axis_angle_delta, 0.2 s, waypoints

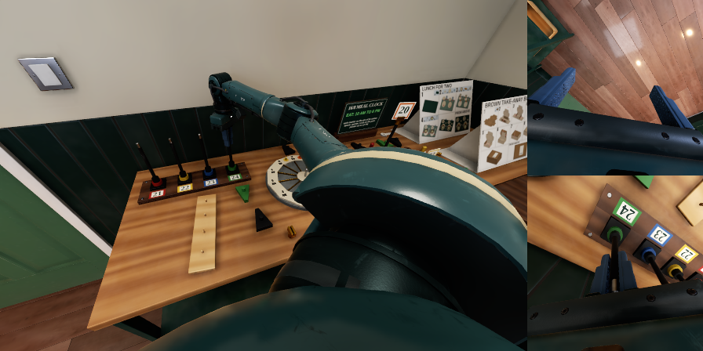R 565 -481 155, 1 1 -100, -18 98 0, 11. L 291 439 221, 0 0 -100, -12 99 0, 110. Base. Head -53 40. Camera 80 -68 506, 46 -61 -64, -80 -60 0

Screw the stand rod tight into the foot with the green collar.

right rotation: 0.83 -0.45 0.31 0.1; gripper: 2.6
left position: 0.0 0.0 0.0
base: 0.0 0.0 0.0
